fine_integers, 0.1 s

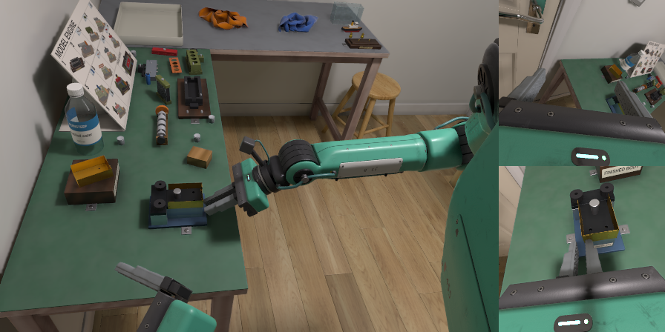R 455 -333 776, 76 30 -57, 37 -93 0, 12. L 469 27 985, 86 -31 -40, -17 -92 35, 110. Base. Camera 318 155 1379, 10 -72 -69, -97 -23 10
45454,-33255,77599,-25952,-4993,-13510,1222,46913,2743,98491,23399,512,14321,11000,0,0,0

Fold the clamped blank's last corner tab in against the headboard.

45490,-33358,77668,-25923,-4981,-13622,1255,47014,2739,98443,23389,519,14317,11000,9,4,7
